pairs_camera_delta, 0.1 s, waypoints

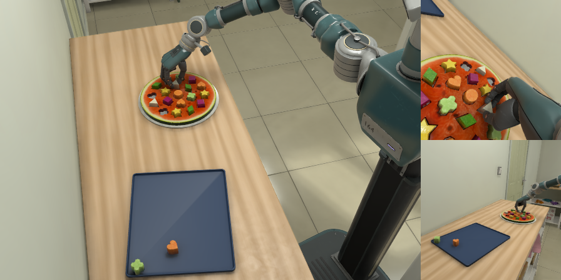R -126 -207 1574, 0 68 73, -92 28 -26, 13, tips 15 33 124, 24 61 125, 6 60 125, -10 43 56, -22 41 51. Base. Camera 1067, 0 -67 -74

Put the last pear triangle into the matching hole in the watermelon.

position x=+1 y=+8 z=+8 rotation rx=+0.9 ry=+0.0 rz=+0.1 grip=-13 thumb thumb_x=-1 thumb_y=+11 thumb_z=-3 index index_x=-1 index_y=-5 index_z=-1 middle middle_x=+0 middle_y=-6 middle_z=-2 ring ring_x=+0 ring_y=-1 ring_z=+0 little little_x=+0 little_y=+0 little_z=+0 | base forward=+0 left=+0 turn_left=+0.0
